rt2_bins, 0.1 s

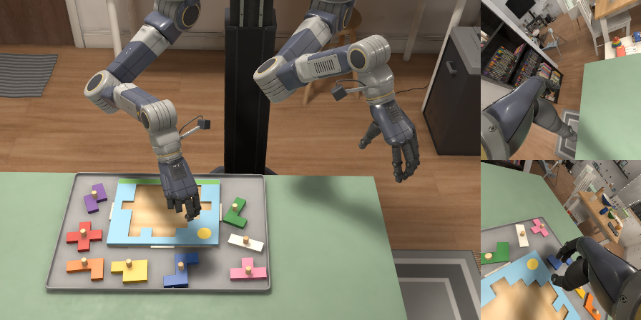R 557 -165 933, -1 -1 -100, 90 43 -1, 34, tips 15 22 124, 24 71 125, 6 71 125, -10 40 66, -21 39 60. L 574 270 1119, 0 -1 -100, -82 -57 1, 96, tips 15 12 123, 21 -106 124, 4 -106 125, -13 -107 122, -28 -104 102. Base. Camera 1437 -70 1990, -70 2 -71, 1 100 3

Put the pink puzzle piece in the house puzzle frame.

0 139 144 119 127 129 135 166 128 128 128 128 128 128 128 128 128 128 128 128 128 128 128 128 128 128 128 128 128 0 128 128 128 128 128 128 128 128 128 128 128 128 128 128 128 128 128 128
